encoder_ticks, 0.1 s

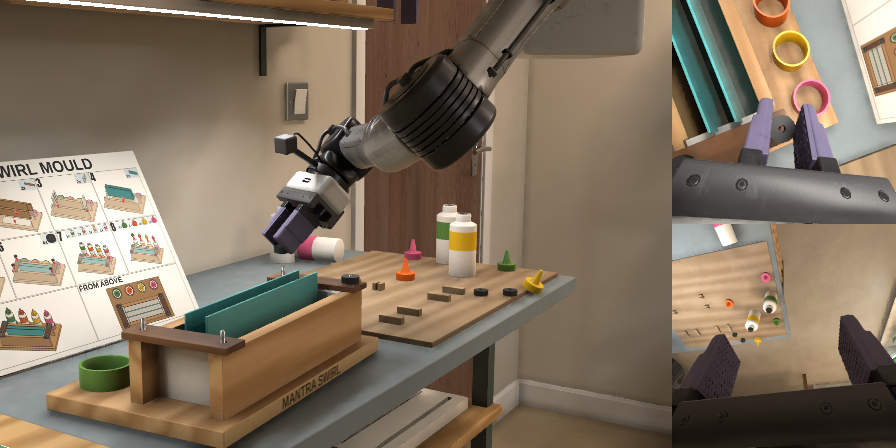R joints 32 131 -38 130 118 -70 40, 250 -500 516, 0 0 -100, -49 -87 0, 94. L joints 39 42 -83 117 2 -99 110, 433 230 161, 58 41 -70, 58 -82 -1, 23. Torso joints 739. Base. Camera 307 1485 388, 4 -99 -16, -100 -4 0
2408,3540,1615,3525,3390,1253,2501,94,2493,2528,1105,3376,2071,920,3298,23,739,0,0,2048

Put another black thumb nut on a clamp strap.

2408,3540,1615,3525,3390,1253,2501,94,2490,2524,1095,3359,2066,936,3309,14,740,0,0,2048
